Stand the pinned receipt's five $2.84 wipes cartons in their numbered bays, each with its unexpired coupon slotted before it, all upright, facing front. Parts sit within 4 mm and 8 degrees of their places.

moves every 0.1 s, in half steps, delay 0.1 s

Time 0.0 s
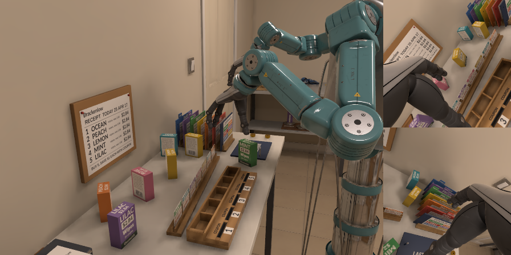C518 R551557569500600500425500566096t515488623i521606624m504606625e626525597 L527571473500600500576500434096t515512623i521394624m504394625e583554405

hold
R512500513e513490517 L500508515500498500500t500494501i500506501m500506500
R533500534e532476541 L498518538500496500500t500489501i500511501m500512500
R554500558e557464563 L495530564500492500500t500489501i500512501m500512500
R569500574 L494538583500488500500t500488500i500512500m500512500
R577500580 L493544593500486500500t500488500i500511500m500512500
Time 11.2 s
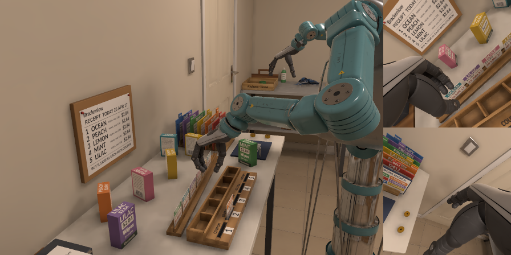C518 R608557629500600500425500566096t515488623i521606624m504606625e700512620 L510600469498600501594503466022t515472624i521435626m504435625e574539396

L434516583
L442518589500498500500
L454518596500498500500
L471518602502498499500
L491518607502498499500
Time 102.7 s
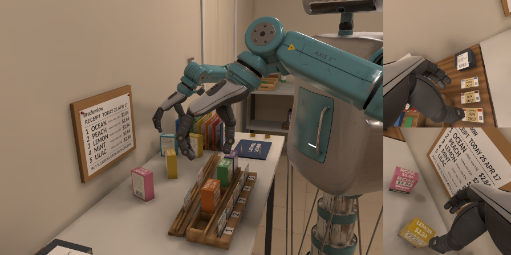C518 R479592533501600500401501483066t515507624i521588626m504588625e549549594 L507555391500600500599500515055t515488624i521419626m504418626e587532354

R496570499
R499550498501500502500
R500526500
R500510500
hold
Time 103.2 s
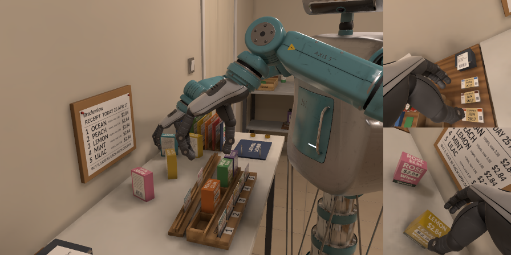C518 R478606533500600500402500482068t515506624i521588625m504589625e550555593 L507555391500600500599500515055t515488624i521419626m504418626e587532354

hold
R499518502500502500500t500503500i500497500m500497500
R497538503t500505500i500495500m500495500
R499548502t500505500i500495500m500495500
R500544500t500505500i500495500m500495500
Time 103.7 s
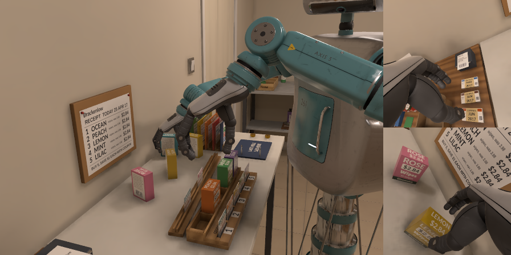C518 R478611533500600500401500483061t515509624i521585625m504585625e551557592 L507555391500600500599500515055t515488624i521419626m504418626e587532354

R500534500t500504500i500495500m500495500
R500524500t500504500i500495500m500495500
Rt500504500i500495500m500495500
R500504500t500504500i500495500m500495500
Rt500504500i500495500m500495500
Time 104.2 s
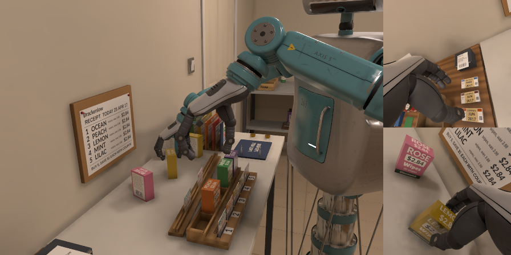C518 R478618533500600500401500483047t515515624i521577625m504577625e551560591 L507555391500600500599500515055t515488624i521419626m504418626e587532354

Rt500504500i500495500m500495500
Rt500504500i500495500m500495500
Rt500504500i500495500m500495500
Rt500504500i500495500m500495500
Rt500504500i500495500m500495500
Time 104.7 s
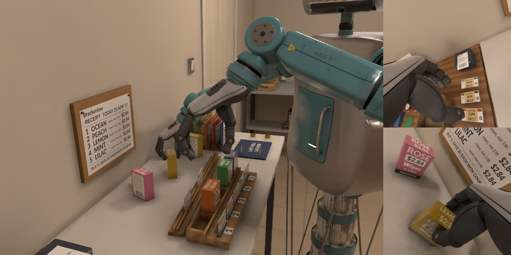C518 R478618533500600500401500483034t516520624i521570626m504570625e551560591 L507555391500600500599500515055t515488624i521419626m504418626e587532354

Rt500502500i500498500m500499500
Rt500506499i500497499m500499499
Rt500511498i500495498m500498499
R500496500i500494498
R500472500500502500500t501512498i500492499m500495499
R503446495500504500500i500492499
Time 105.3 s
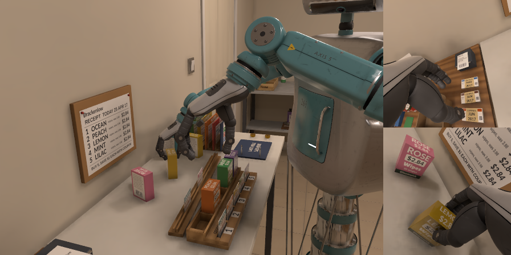C518 R478618533500600500401500483032t515522624i521568625m504569626e551560591 L507555391500600500599500515055t515488624i521419626m504418626e587532354

R521438471500510500500
R542444442500514500500
R555450424500518500500
R559456421500522500500
R558458419502522499500
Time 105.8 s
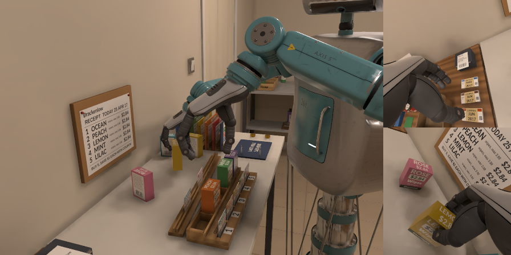C518 R485604523500600500400500493031t515522625i522567626m504568626e548558589 L507555391500600500599500515055t515488624i521419626m504418626e587532354

R558460419501522498500
R560460419499522498500e450494427
R560460419499522498500e445468422
R559460421500522500500e443452414
R561460420500522500500e446448405
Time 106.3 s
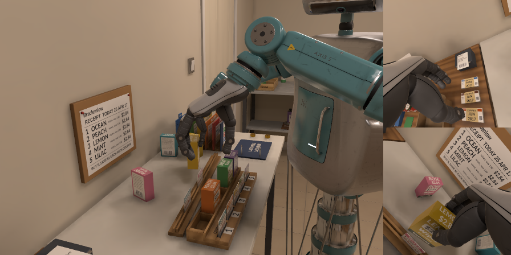C518 R501593502500600500401500513031t515522625i522567626m504568626e536558571 L507555391500600500599500515055t515488624i521419626m504418626e587532354

R560460419499522498500e450434398
R556464420501522498500e457412394
R549494432502520499500e473424406
R541530447500516500500e490460422
R524564468e497482453
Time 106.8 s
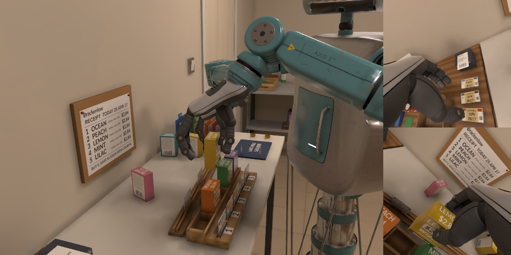C518 R516586482500600501405500532031t515522625i522567626m504568626e525540545 L507555391500600500599500515055t515488624i521419626m504418626e587532354

R507580490e499488475
R500574500e501500489
R500552500
R502528499
hold
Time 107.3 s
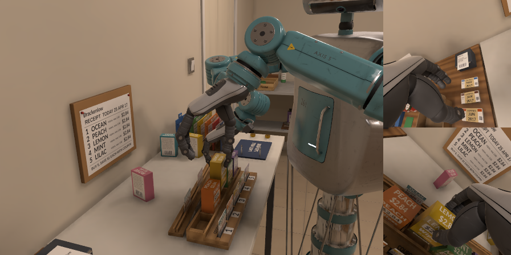C518 R519603478500600500407500535031t515522625i522567626m504568626e525539538 L507555391500600500599500515055t515488624i521419626m504418626e587532354

hold
hold
R499508502499502498500
R499518502498504499500
R499530502
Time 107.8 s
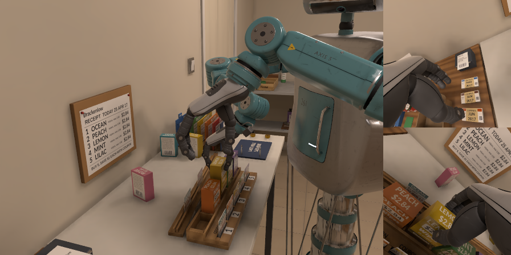C518 R519605478501600500407501536031t515522625i522567626m504568626e525540538 L508555391500600500599500515055t515488624i521419626m504418626e587532354

R501538502
R500534500
R500526500
R499516498t502512498i499493498
R500510500
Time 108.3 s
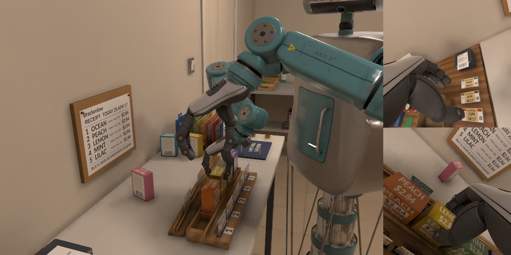C518 R519613479501600499407501537031t515522625i522567626m504568626e526544538 L507555391500600500599500515055t515488624i521419626m504418626e587532354

R500506500
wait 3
R500500500t500506499i500496499m500498499
R500502500t499500500i500499500m500499500
Rt500499500i500501500m500501500
Rt500499500i500502500m500502500
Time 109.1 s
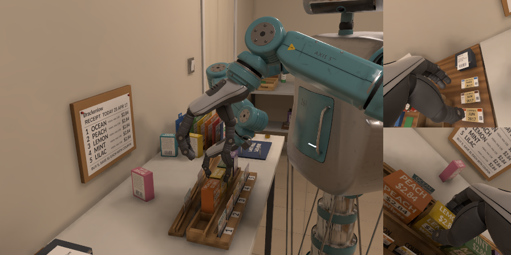C518 R519614478501600499407501537032t516521625i521568626m504568626e526545537 L507555391500600500599500515055t515488624i521419626m504418626e587532354

Rt500499500i500503500m500503500
Rt500498500i500503500m500503500
Rt500493500i500509500m500509500
R500496500t500488500i500513500m500513500
R500474500t499486500i500515500m500515500
R500450500t499492499m500510499
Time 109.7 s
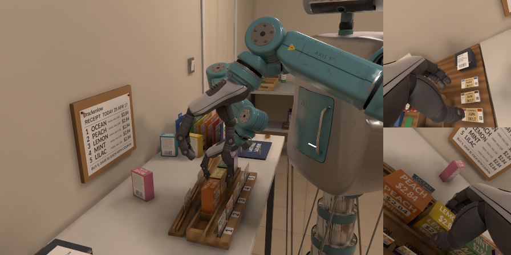C518 R519614478501600499407501537050t516513625i521578626m504578626e526545537 L507555391500600500599500515055t515488624i521419626m504418626e587532354

R500442500i500505499
R500450500
R500470500
hold
hold
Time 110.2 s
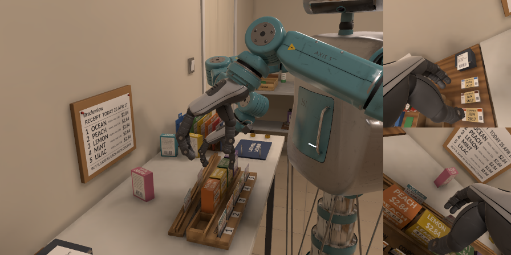C518 R519603478501600499407501537068t515505624i521588625m504588625e525539539 L507555391500600500599500515055t515488624i521419626m504418626e587532354

hold
B502503501
B509513502
R499500498 B517523503
B521527503
B517522503
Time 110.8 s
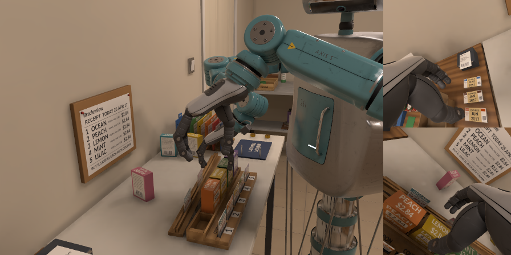C518 R516602473500600498407501536068t515505624i521588625m504588625e522539533 L506555386500600500599500516055t515488624i521419626m504418626e585532348

hold
hold
hold
hold
hold
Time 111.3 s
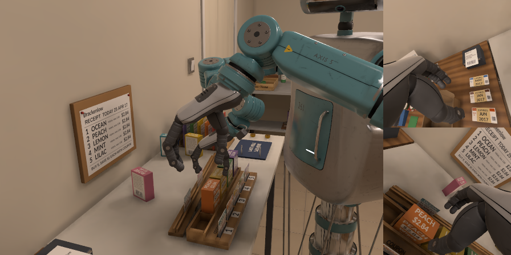C518 R513602466501600499407501536068t515505624i521588625m504588625e518539526 L503555379500600500599500516055t515488624i521419626m504418626e582532342

hold
hold
hold
hold
hold
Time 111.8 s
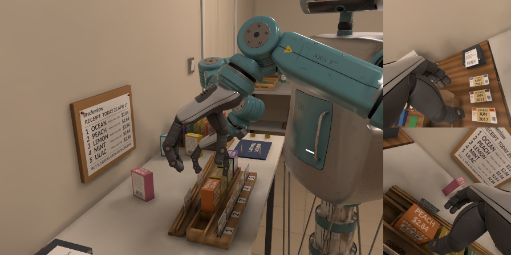C518 R513602466501600499407501536068t515505624i521588625m504588625e518539526 L502555379500600500599500516055t515488624i521419626m504418626e582532342

R500496500
R500476500
R500452500e496458501
R500428500e496418495
R500414500e499400498
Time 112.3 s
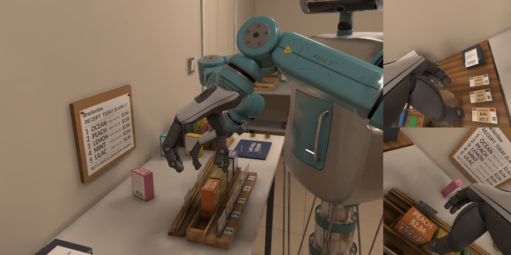C518 R513598466501600499407501536068t515505624i521588625m504588625e518535526 L502555379500600500599500516055t515488624i521419626m504418626e582532342

R500412500e506400500
R500420500e509420502
R500436500e509446504
R500454500e508460506
R500474500e506474500
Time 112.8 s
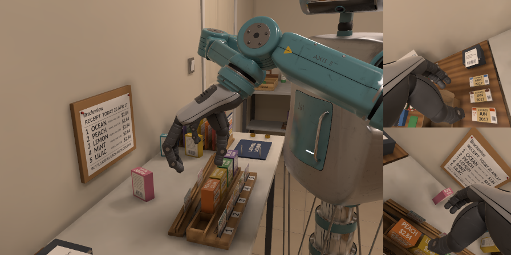C518 R513577466501600499407501536068t515505624i521588625m504588625e519513526 L502556379500600500599500516055t515488624i521419626m504418626e582532342

hold
hold
hold
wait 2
R500504500 L500498500
R498510501e498512501 Le498504501
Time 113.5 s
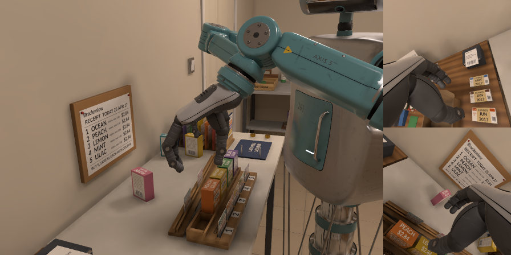C518 R513574466501600499407501536068t515505624i521588625m504588625e520510526 L502555379500600500599500516055t515488624i521419626m504418626e582532342

R498518501e496522499 Le494512500
R498526501e494530500 L500500500e492518500
R500530500e493536498 Le490520501
R500534500e491538498 L500496500e488520501
R500540500e491542498 Le485522500
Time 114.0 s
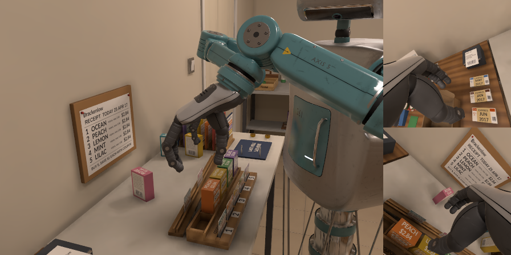C518 R513580466501600499407501536068t515505624i521588625m504588625e518516526 L502555379500600500599500516055t515488624i521419626m504418626e581535342

R499540498e489544497 Le484526501
R499540498e489546497 Le482530501
R500540500e489548497 Le478528504
R501540502e489544499 Le482526501
R501538502e489542497 L500500500e482524503
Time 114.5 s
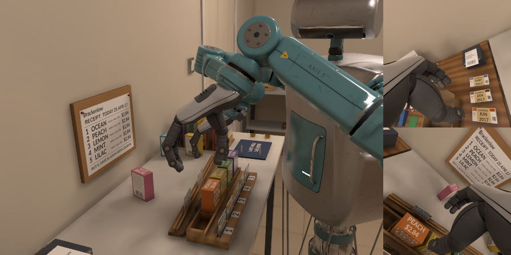C518 R513591466501600499407501536068t515505624i521588625m504588625e516528526 L502555379500600500599500516055t515488624i521419626m504418626e576542342

R500534500e489538497 Le484522502
R499526498e491530496 Le487516504
R502520499e493524498 L500502500e490514501
R502514499e496516499 Le494512500
Re498510499
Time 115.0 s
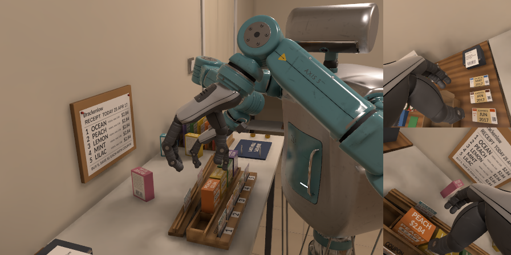C518 R513598466501600499407501536068t515505624i521588625m504588625e513537525 L502555379500600500599500516055t515488624i521419626m504418626e573547343

hold
hold
L500502500
hold
hold
B500499498
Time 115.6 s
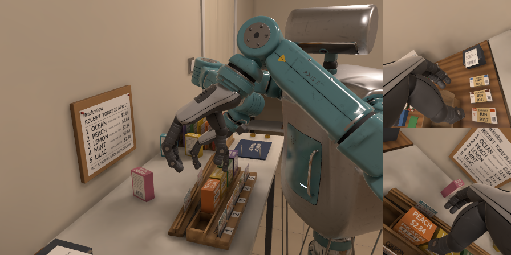C518 R513599466501600499407501536068t515505624i521588625m504588625e513538525 L502555379500600500599500516055t515488624i521419626m504418626e572548343

B498496487
B496490469
B493485452
R500500506 B492482442
B491481439
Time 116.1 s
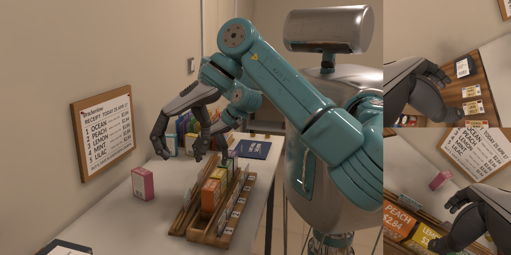C518 R514599482501600499411501546068t515505624i521588625m504588625e519538537 L494555396500600500600500505055t515488624i521419626m504418626e562548351

B492482444
B494486455
B496492472
B498497489
hold
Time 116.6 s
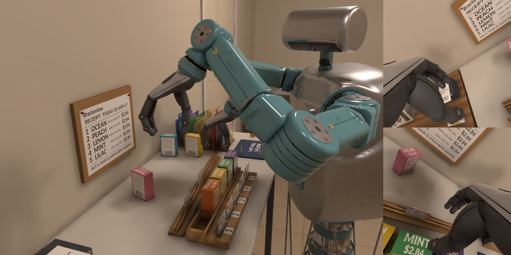C518 R519599506500600498420501560068t515505624i521588625m504588625e535538562 L486555425500600500599500489055t515488624i521419626m504418626e544548371

hold
hold
hold
hold
hold
B498494500
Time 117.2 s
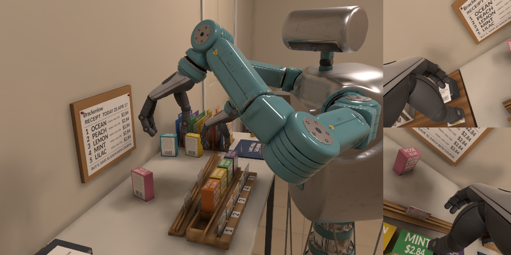C518 R519599505500600499420501560068t515505624i521588625m504588625e535538562 L486555424500600500599500489055t515488624i521419626m504418626e544548371

B495481500
B492470501
B492468501
B494477500
hold
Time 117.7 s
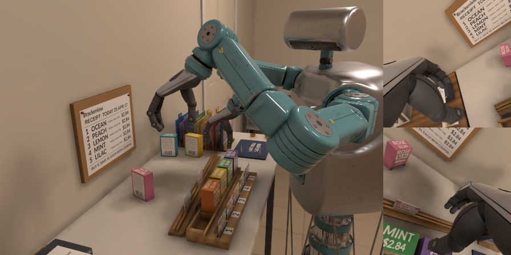C518 R523599516500600498420501559068t515505624i521588625m504588625e539538572 L490555435500600500599500489055t515488624i521419626m504418626e548548381

hold
hold
hold
hold
hold
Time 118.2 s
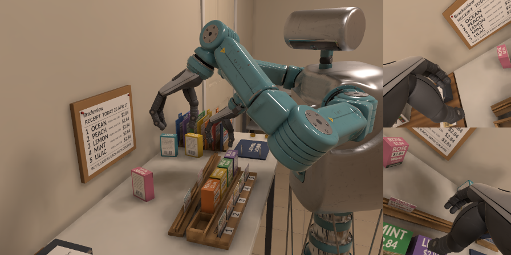C518 R524599517500600499420501559068t515505624i521588625m504588625e539538574 L491555436500600500599500489055t515488624i521419626m504418626e549548383

hold
B499496500
B496486500
B493473501
B492467502
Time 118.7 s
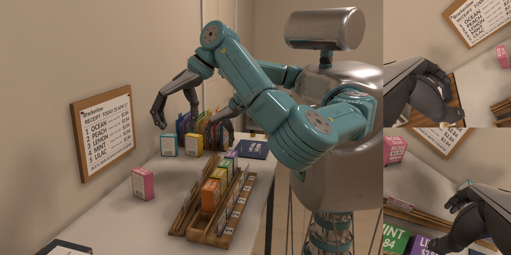C518 R524599519500600499420501559068t515505624i521588625m504588625e540538576 L491556437500600500599500489055t515488624i521419626m504418626e549548385

B493473501
B497487500
hold
hold
hold
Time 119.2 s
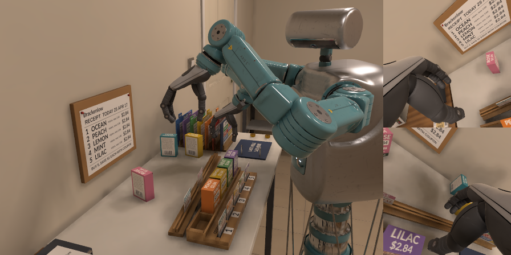C518 R528599530500600498419501559068t515505624i521588625m504588625e544538587 L496555448500600500599500490055t515488624i521419626m504418626e553548396

hold
hold
hold
B499499501
B496491509
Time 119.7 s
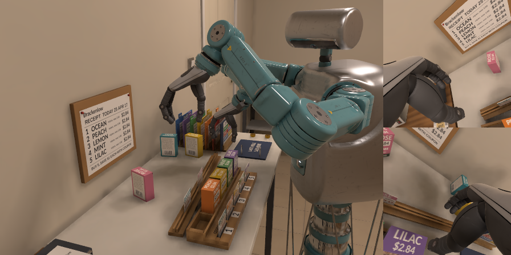C518 R528599529500600499419501559068t515505624i521588625m504588625e544538586 L495555448500600500599500490055t515488624i521419626m504418626e553548395

B490478523
B485464537
B480454547
B478449552
B478449552
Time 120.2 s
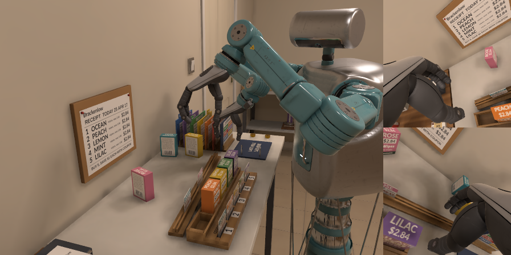C518 R534599532501600499414501551068t515505624i521588625m504588625e544538591 L509555448500600500600500500055t515488624i521419626m504418626e572548401

B481454547
B485463538
B490476525
B496490511
hold
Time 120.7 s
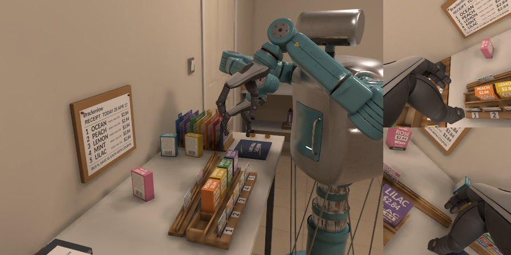C518 R542599540501600499407501537068t515505624i521588625m504588625e543538598 L532555453500600500599500515055t515488624i521419626m504418626e601548416

hold
hold
hold
hold
hold
